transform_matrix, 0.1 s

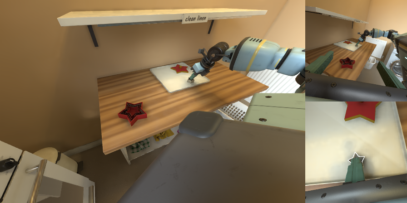R 418 -657 42, 44 -13 -89, -31 -95 -2, 0. L 426 81 244, 4 -100 -7, -100 -4 -7, 110. Camera 192 -59 393, 50 -51 -70, -72 -70 0
right matrix: 0.839 -0.314 0.445 0.418 -0.287 -0.949 -0.130 -0.657 0.463 -0.019 -0.886 0.042; gripper: 0.000
left matrix: -0.064 -0.997 0.042 0.426 -0.073 -0.037 -0.997 0.081 0.995 -0.066 -0.070 0.244; gripper: 0.110

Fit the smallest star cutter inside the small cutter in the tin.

right matrix: 0.838 -0.315 0.446 0.420 -0.287 -0.949 -0.131 -0.658 0.464 -0.018 -0.885 0.033
left matrix: -0.064 -0.997 0.041 0.425 -0.072 -0.037 -0.997 0.081 0.995 -0.067 -0.070 0.245
